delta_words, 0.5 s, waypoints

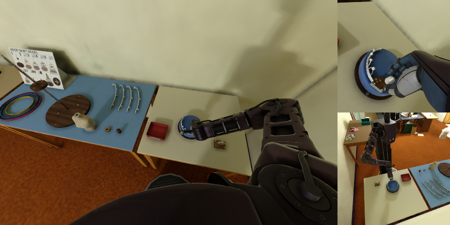R 140 638 307, 0 100 -1, 16 1 99, 19, tips 12 24 105, 20 55 105, 5 55 105, -9 34 55, -18 33 50. Base. Head -10 56. Camera 753, 0 83 56, 100 0 0

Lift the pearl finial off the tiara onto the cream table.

R left 1 away 1 cw 39 open 1t500500500i500500500m500500500r500500500l501500500 B500500500 E500499
